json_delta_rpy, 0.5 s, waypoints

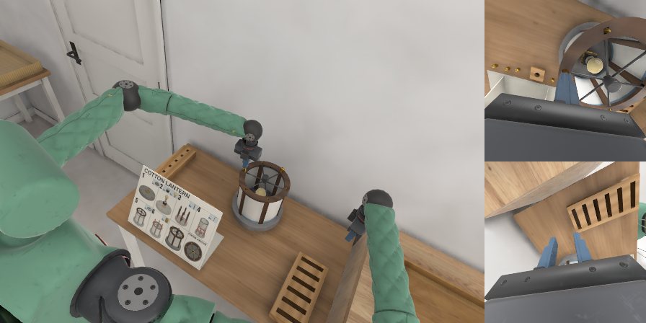R 702 -655 1080, 0 0 -100, -98 21 0, 32. L 810 -145 1039, 1 0 -100, 5 -100 0, 0. Base. Camera 2 -463 1981, 63 26 -73, 49 -86 11

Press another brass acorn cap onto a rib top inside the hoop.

{"right": {"position": {"x": -3.0, "y": 7.2, "z": 3.7}, "rotation": {"roll": 0.0, "pitch": -0.1, "yaw": 0.7}}, "left": {"position": {"x": -3.2, "y": 3.2, "z": 4.3}, "rotation": {"roll": 0.1, "pitch": 0.2, "yaw": 0.0}}, "base": {"forward": -0.1, "left": 0.0, "turn_left": 0.0}}
